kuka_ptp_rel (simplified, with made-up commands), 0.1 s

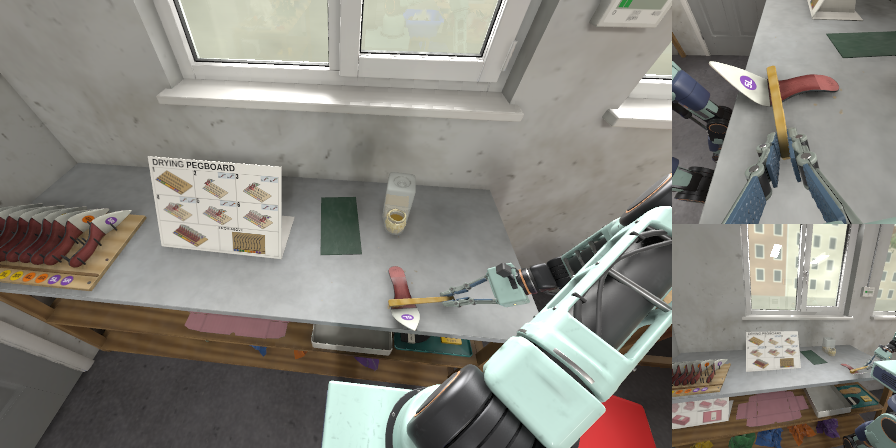R joints 48 65 3 94 33 65 2, 385 -143 33, 1 76 -65, 96 18 22, 13. Torso joints 408. Base. Head 6 49. Camera -2 143 762, 66 7 -75, 10 -99 0

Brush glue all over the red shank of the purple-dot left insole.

PTP_REL {A1 0.27, A2 0.51, A3 -0.30, A4 -1.61, A5 -0.40, A6 1.16, A7 0.28}
GRIP(9.0)
